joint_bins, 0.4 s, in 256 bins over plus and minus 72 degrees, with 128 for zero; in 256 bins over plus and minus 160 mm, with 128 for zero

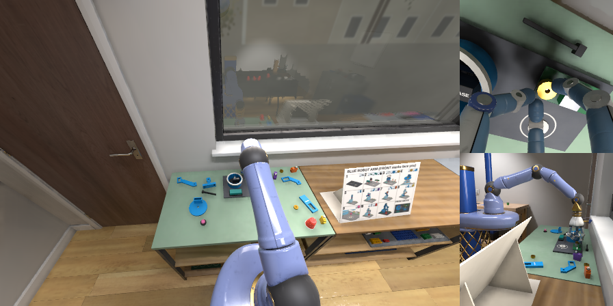R joints -9 64 -22 68 22 50 83, 657 -33 855, 5 -5 -100, -12 -99 4, 15, tips 0 -10 143, 26 14 150, -6 3 141. Torso joints 591. Base. Camera 19 146 1623, 75 -6 -66, -8 -100 0

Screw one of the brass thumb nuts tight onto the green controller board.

123 116 133 150 120 108 101 0 128 129 128 128 128 128 129 127 129 128 129 128 128
